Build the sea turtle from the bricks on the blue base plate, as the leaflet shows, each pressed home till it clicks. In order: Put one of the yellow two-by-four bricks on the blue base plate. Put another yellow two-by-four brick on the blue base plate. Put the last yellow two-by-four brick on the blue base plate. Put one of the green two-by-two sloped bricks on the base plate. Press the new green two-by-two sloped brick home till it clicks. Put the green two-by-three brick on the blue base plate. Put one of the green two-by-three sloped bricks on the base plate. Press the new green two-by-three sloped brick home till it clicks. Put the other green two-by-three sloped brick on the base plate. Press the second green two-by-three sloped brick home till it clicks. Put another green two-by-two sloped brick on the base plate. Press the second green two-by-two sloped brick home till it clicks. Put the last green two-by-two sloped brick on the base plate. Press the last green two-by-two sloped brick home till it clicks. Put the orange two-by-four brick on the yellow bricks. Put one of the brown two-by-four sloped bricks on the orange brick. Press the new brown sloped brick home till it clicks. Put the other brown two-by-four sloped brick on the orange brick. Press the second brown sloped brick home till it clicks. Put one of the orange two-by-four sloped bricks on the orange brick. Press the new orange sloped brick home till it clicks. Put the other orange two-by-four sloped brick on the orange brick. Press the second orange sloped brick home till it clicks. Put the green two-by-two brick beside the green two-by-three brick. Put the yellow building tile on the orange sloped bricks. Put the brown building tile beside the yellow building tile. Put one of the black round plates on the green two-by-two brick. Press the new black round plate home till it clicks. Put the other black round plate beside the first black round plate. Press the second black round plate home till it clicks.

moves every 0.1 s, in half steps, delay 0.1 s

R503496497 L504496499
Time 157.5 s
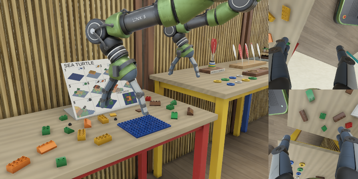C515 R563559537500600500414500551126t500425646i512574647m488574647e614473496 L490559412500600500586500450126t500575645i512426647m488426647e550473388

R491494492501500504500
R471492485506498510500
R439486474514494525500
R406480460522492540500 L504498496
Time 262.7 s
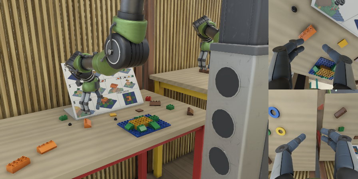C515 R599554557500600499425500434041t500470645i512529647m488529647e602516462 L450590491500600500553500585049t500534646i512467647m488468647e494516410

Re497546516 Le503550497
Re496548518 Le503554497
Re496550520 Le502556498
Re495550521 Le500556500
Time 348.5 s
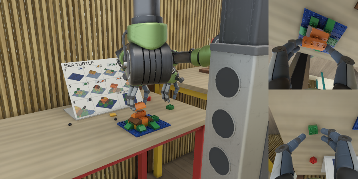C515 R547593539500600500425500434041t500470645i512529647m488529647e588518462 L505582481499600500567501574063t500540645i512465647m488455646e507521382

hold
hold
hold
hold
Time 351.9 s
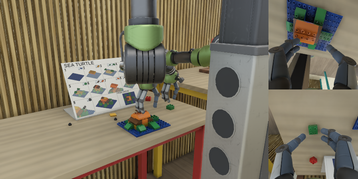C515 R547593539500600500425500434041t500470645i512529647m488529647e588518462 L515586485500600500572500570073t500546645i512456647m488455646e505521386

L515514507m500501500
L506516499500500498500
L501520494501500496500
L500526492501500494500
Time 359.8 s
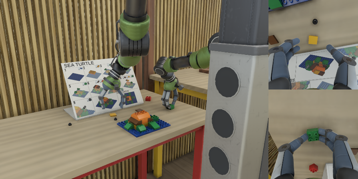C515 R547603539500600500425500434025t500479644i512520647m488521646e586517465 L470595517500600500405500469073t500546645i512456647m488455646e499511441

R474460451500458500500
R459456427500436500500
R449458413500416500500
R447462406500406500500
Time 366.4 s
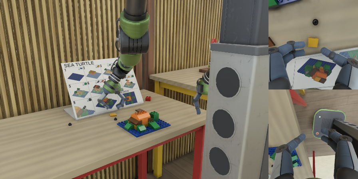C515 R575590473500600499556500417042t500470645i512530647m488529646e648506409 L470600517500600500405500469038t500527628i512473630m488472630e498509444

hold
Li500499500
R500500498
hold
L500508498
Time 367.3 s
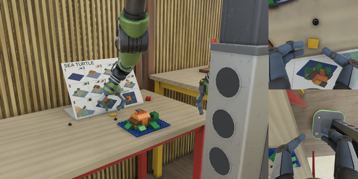C515 R576590472500600499556500417042t500470645i512530647m488529646e649504406 L470603517500600500405500469043t500531629i512471631m488470631e498508446

L500532498
L501520496
hold
L500502498
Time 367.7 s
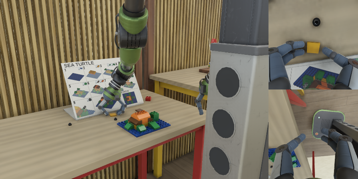C515 R576590473500600499556500417042t500470645i512530647m488529646e649504406 L470609517500600500405500469043t500531629i512471631m488470631e497504452

hold
hold
Lt500500501
Lt500496501i500504500m500505500
Li500505500
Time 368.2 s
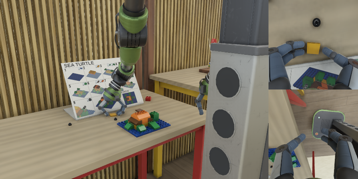C515 R576590472500600499556500417042t500470645i512530647m488529646e649504406 L470609517500600500405500469043t500531629i512471631m488471631e497504452

Lt500495500i500505500m500505500
Lt500495500i500505500m500505500
Lt500495500i500505500m500505500
Lt500495500i500505500m500505500
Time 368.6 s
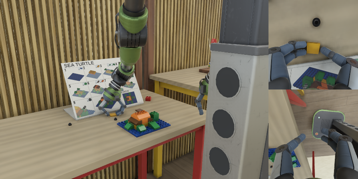C515 R576590472500600499556500417042t500470645i512530647m488529646e649504406 L470609517500600500405500469033t500526629i512476631m488476631e497504452

Lt500495500i500505500m500505500
Lt500499500i500501500m500501500
Lt500498499i500502499m500502499
Lt500497498i500502498m500502498
Lt500496498i500503498m500504498
Lm500503499
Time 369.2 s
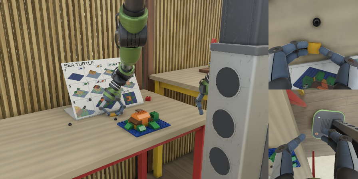C515 R576590472500600499556500417042t500470645i512530647m488529646e649504406 L470609517500600500405500469026t500522629i512480630m488480631e497504452

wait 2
L499498496
L499496496500498498500
hold
L500496498
hold
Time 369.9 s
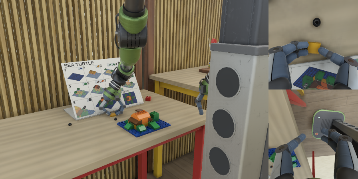C515 R576590472500600499556500417042t500470645i512530647m488529646e649504406 L470609517500600500405500468023t500521628i512481630m488481630e497505451

L500496498
Li500502500
L498496498m500502499
L498490498t500498500
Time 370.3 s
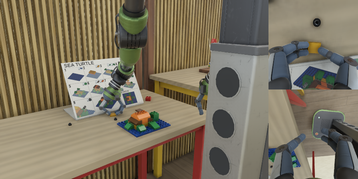C515 R576590472500600499556500417042t500470645i512530647m488529646e649504406 L470608517500600500405501468021t500520628i512481630m488482630e497505451

L500482498500502500500
L505468495500506500500
L513456487500514500500i500502499
L535444471500534500500t500497499
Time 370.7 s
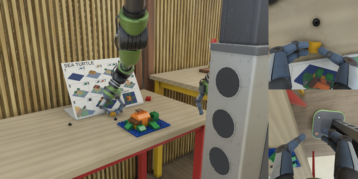C515 R576590472500600499556500417042t500470645i512530647m488529646e649504406 L470606517501600500405501469021t500520629i512482630m488482630e497507448

L558440451500556500500m500502500
L578442435500574500500
L584448426500584500500
L586456427500590500500
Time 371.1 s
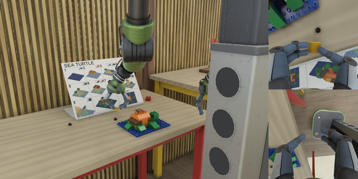C515 R576590472500600499556500417042t500470645i512530647m488529646e649504406 L478597511501600500400501494021t500520629i512482630m488482631e502516429

L586462427500594500500
L588466427500594500500
L590468428500592500500
L587476429500584498500
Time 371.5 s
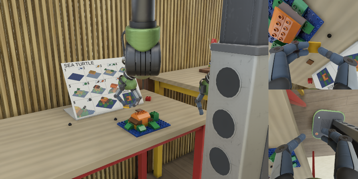C515 R576590472500600499556500417042t500470645i512530647m488529646e648504406 L492590499500600499410500544021t500520629i512482630m488482631e505522406

L582486434500572498500
L563506448500552498500
L540518466500532498500
L520520482500516498500
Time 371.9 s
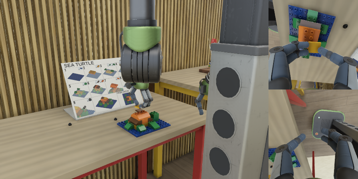C515 R576590472500600499556500417042t500470645i512530647m488529646e648504406 L506587488500600499437500577021t500520629i512482630m488482631e504522390

hold
hold
hold
hold
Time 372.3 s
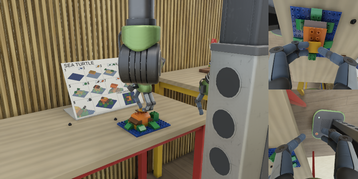C515 R576590472500600499556500417042t500470645i512530647m488529646e648504406 L508590486500600499442501582021t500520629i512482630m488482631e503522388

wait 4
L500500500504502501500
L502500500505502503500
L502502498505502503500
L502504498
L500506498502500500500
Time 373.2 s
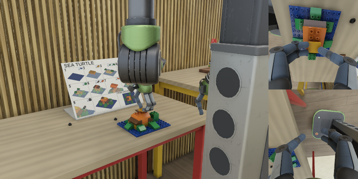C515 R576590472500600499556500417042t500470645i512530647m488529646e648504406 L508590486499600502443498582021t500520629i512482630m488482631e503522387

L500506500
L498506500
hold
hold
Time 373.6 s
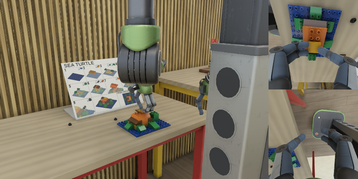C515 R576590472500600499556500417042t500470645i512530647m488529646e648504406 L509591486499600502443497582021t500520629i512482630m488482631e503522387

hold
L500500498
L501496496500500502500
Lt500496498i500502500
L501496496
L501500496
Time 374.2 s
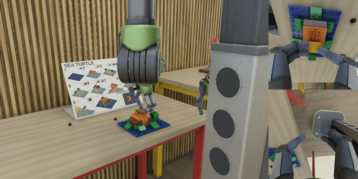C515 R576590472500600499556500417042t500470645i512530647m488529646e648504406 L509591486498600502443497582021t500520629i512482630m488482631e503522387

L500504498
hold
hold
hold
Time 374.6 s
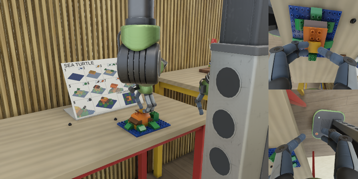C515 R576590472500600499556500417042t500470645i512530647m488529646e648504406 L509591486498600502443497582021t500519628i512481631m488481631e503522387

L500498500500498500500
L498496500
L498496502498498502500
L498498502498498502500
L500500500
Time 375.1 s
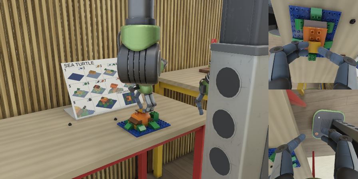C515 R576590472500600499556500417042t500470645i512530647m488529646e648504406 L508591486498600502442497582021t500519628i512481631m488481631e503522387

L500504500
hold
L500502500
hold
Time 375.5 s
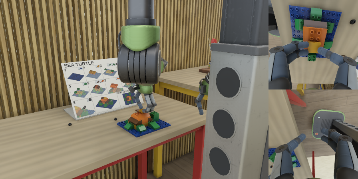C515 R576590472500600499556500417042t500470645i512530647m488529646e648504406 L508591486497600501442498581021t500519628i512481631m488481631e503522388

hold
L500506498t500494497i500505498m500505498
L499512496498500500500t500491495i500508497m500508497
L499520494t500489494i500509496m500509496
L499524494
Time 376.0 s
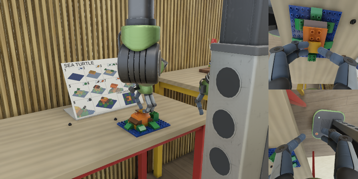C515 R576590472500600499556500417042t500470645i512530647m488529646e648504406 L509592486497600501442498581021t500519628i512481631m488481631e503522388

L500526492
L498526491498498500500t500490495m500509496
L498526491
hold
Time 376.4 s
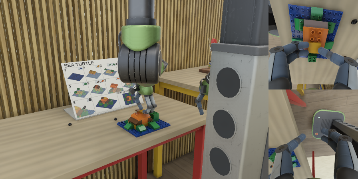C515 R576590472500600500556500417042t500470645i512530647m488529646e648504407 L509593486498600502442497581021t500520627i512482629m488482630e503522388

hold
L499510496t500492497i500506498m500507498
L498500500t500497500i500502500m500503500
L498496502t500501500i500499500m500499500
Lt500502500i500498500m500498500
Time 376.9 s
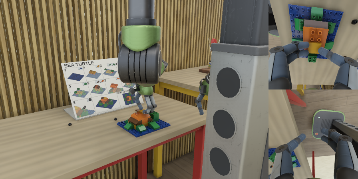C515 R576590472500600500556500417042t500470645i512530647m488529646e648505407 L509593486497600501442498581021t500521627i512482630m488482629e503522388

L500494500498500500500t500504500i500496500m500496500
L500488500t500505500i500495500m500495500
L500470510t500507501i500491500m500491500
L498458528t500506502i500492501m500493501
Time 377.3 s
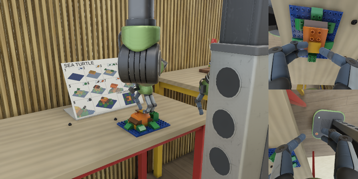C515 R576590472500600499556500417042t500470645i512530647m488529646e648504406 L509592486498600500441499581028t500524627i512479630m488479630e503522389

L492470574m500495501
L488494618500498498500
L484522654
L484538666500496498500m500499500
